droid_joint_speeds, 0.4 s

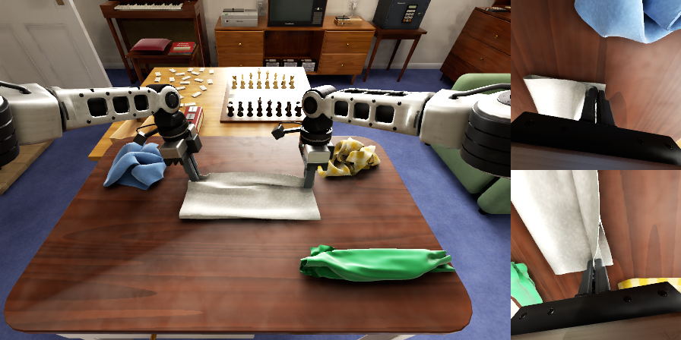R joints 83 18 -105 58 101 -81 -52, 516 -135 819, -21 0 -98, 98 0 -21, 2. L joints 86 23 -111 56 113 -71 109, 541 162 820, -14 -18 -97, 98 -14 -12, 5. Torso joints 396. Base. Head 0 46. Camera 121 0 1271, 70 0 -72, 0 -100 0

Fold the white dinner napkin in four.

[0.00, 0.00, 0.00, -0.01, 0.00, 0.01, -0.01, 0.87, 0.00, -0.02, 0.00, -0.03, -0.01, 0.00, 0.00, 0.87, 0.000, 0.000, 0.000, 0.000, 0.00, 0.00]
